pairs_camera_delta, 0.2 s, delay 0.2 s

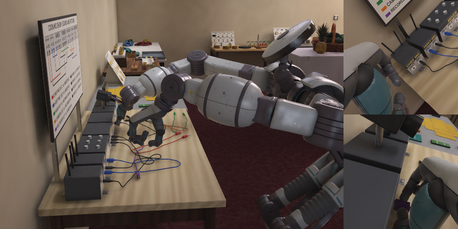R -309 53 2057, -32 89 32, 1 -34 94, 6, tips 22 39 133, 27 73 136, 9 56 78. L -88 108 1216, 0 95 30, 96 9 -27, 5, tips 24 -40 133, 26 -77 135, 9 -54 92. Base. Camera 702, 0 -95 -30

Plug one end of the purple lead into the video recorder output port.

R: position x=-6 y=+2 z=-1 rotation rx=+0.1 ry=+0.0 rz=-0.1 grip=-6 thumb thumb_x=+6 thumb_y=+20 thumb_z=-9 index index_x=+5 index_y=-20 index_z=-12 middle middle_x=+0 middle_y=-1 middle_z=-1 | L: position x=-1 y=+1 z=+0 rotation rx=+0.0 ry=+0.0 rz=-0.1 thumb thumb_x=+0 thumb_y=+0 thumb_z=+0 index index_x=-1 index_y=+0 index_z=+0 middle middle_x=+0 middle_y=-1 middle_z=-1 | base forward=+0 left=+0 turn_left=+0.0
